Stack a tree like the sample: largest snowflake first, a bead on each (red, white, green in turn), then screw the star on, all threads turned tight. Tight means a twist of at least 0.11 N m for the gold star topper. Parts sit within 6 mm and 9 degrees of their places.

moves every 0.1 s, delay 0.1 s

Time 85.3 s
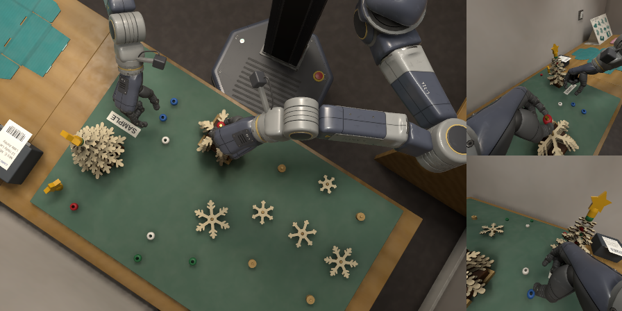C583 R449765309533591473445495417022t515521625i516573625m506543574r490540566l479539560e419717420 L496739297474591534584504554009t516471625i515440626m507456568r490459561l479460555e609704280

R515517485t500504499i500496499m500500498r500500498l500500498 L501536501
R514516486t500502500i500498500m500501500r500500501l500500499 L501535501e502518499
R511513489t500504499i500496499m500500498r500500499l500500499e498512480 L501530501e501514500
R508509492t500498500i500501500m500500501r500500501l500500501 L501523501e502511500
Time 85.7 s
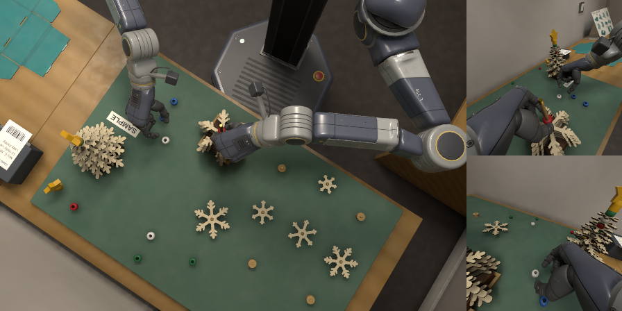C583 R455773303533591474445496416017t515525624i516570625m506544573r490540565l479539559e417725410 L496755296474590534584504553009t516471625i515440626m507456568r490459561l479460555e610713280

R506505495 L501514501
R504503498i499502501r500500501 L501509500t501496499i500504499
R502501500 Lt500499500i500501500
L501501501t500501500i500499500
